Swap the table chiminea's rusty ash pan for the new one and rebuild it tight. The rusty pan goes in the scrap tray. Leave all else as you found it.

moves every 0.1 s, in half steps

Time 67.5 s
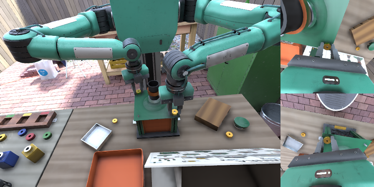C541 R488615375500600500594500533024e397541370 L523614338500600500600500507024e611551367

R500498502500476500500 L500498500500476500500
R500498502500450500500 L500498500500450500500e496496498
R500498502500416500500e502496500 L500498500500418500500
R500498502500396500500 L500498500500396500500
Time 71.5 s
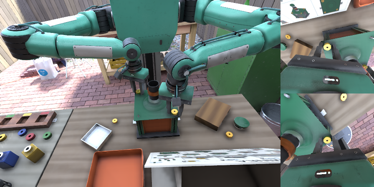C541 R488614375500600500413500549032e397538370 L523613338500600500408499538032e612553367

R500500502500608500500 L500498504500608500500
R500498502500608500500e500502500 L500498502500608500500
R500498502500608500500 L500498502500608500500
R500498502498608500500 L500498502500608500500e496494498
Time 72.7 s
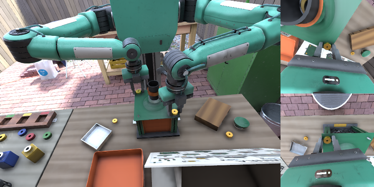C541 R487614376500600500600500505032e397542370 L523613338500600500598500518032e611551367

R500498502500608500500 L500498502500608500500
R502498502500608500500 L500498502500608500500e496494498
R500498502500608500500 L500500502500608500500
R500498502500610500500e502506500 L500498502500610502500
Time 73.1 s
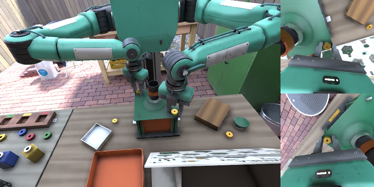C541 R488614375500600500572500430032e396543370 L523613338501600500580499440032e611550367

R500500504500600500500 L500498502500600502500
R500500504500562500500 L502498502500562500500
R500498502500522500500 L500498502500522500500
hold
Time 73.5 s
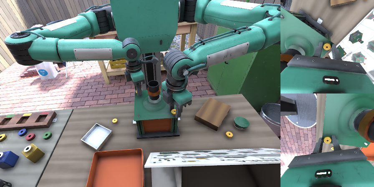C541 R488614375500600500531500405032e396544370 L523613338500600500542500409032e611550367

hold
R500500502500484500468 L500498502500484500467
R500500502500464500500 L500498504500464500500
R500498502500434500500e504492498 L502498502500432500500e500498496
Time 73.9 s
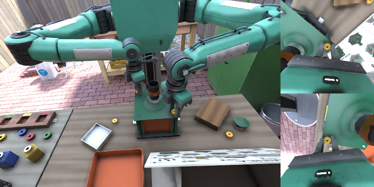C541 R488614375500600500542500409024e396544370 L523613338500600500554500416025e611550367

R500498504500406502500 L502498502500406498500
R500498504500394502500 L502498502500394498500
R500498504500392500500e500494500 L500498502500392498500e500502498
R500498504500390500500 L500498502498392498500
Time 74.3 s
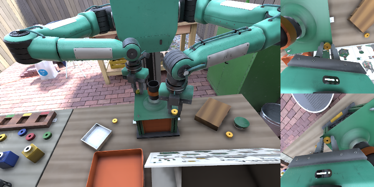C541 R488614375500600500593500463024e397542370 L523613338500600500597500476025e611550367

R500498504500390500500 L500498502500392498500
R500498504500392500500e502494500 L500498502500392498500e498502500
R500498504500392500500 L500498502500392498500
R500498504500392500500 L500498502500392498500
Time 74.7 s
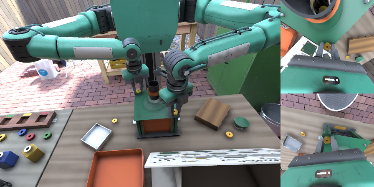C541 R488614375500600500590500544024e397541370 L523613338499600500584500554025e612551367

R500498504500392500500 L500498502500390498500e496502498
R500498504500392500500e500494500 L500498502500390498500
R500498504498392500500 L500498502500392498500
R500498504498392500500 L500498502500392498500
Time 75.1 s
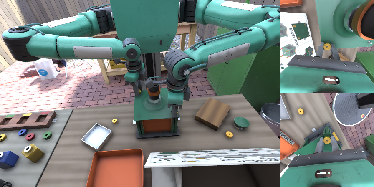C541 R488614375500600500529500596024e397540370 L523613338499600500516500599025e612552367

R500498504500392500500e502494500 L500498502502392498500e496502500
R500498504500390500500 L500498502502392498500
R500498504500390500500 L500498502500392498500
R500498504500392500500e500496500 L500498502500392500500e494504498
